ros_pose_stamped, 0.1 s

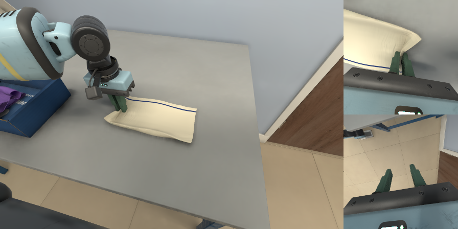R 465 -289 152, 1 0 -100, 100 0 1, 46. L 514 248 13, 1 -5 -100, -1 100 -5, 8. Base. Head 14 50. Camera 234 19 370, 62 16 -77, 24 -97 0
right_pose: {position: {x: 0.4654, y: -0.2887, z: 0.1518}, orientation: {x: 0.709, y: 0.706, z: 0.003, w: 0.003}}
right_gripper: {position: 0.0455}
left_pose: {position: {x: 0.5144, y: 0.2482, z: 0.0134}, orientation: {x: -0.003, y: 1.000, z: -0.027, w: 0.003}}
left_gripper: {position: 0.0080}
base: {forward: 0.0000, left: 0.0000, turn_left: 0.000}
head: {pan: 0.244, tilt: 0.873}

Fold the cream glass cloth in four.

right_pose: {position: {x: 0.4658, y: -0.2887, z: 0.1516}, orientation: {x: 0.709, y: 0.706, z: 0.003, w: 0.003}}
left_pose: {position: {x: 0.5141, y: 0.2468, z: 0.0094}, orientation: {x: -0.002, y: 1.000, z: -0.027, w: 0.001}}
left_gripper: {position: 0.0078}
base: {forward: 0.0000, left: -0.0001, turn_left: 0.000}
head: {pan: 0.246, tilt: 0.872}
